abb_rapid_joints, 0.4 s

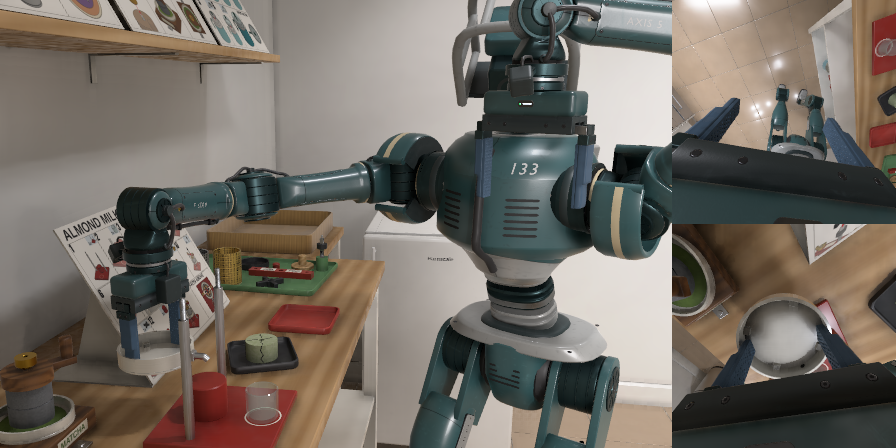R joints 85 30 -76 52 -99 97 -81, 612 -278 111, -1 1 -100, -98 -21 0, 82. L joints 150 39 -117 100 135 -97 53, 376 182 362, 0 0 -100, 0 -100 0, 110. Torso joints 412. Base. Camera 1111 501 491, -74 -64 -21, -65 76 0
T_ROB_R: MoveAbsJ [85.5,30.2,-76.4,51.9,-99.3,96.6,-81.5], vmax, fine, tool0;
T_ROB_R: g_MoveTo 81.5;
T_ROB_L: MoveAbsJ [149.5,38.9,-117.4,100.4,135.2,-97.0,53.1], vmax, fine, tool0;
T_ROB_L: g_MoveTo 110.0;
Set_torso [411.5];
Set_base [0.0,0.0,0.0];

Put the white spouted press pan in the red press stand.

T_ROB_R: MoveAbsJ [85.2,28.7,-76.6,50.9,-99.6,95.7,-81.1], vmax, fine, tool0;
T_ROB_R: g_MoveTo 83.2;
Set_base [-0.3,-0.1,0.0];
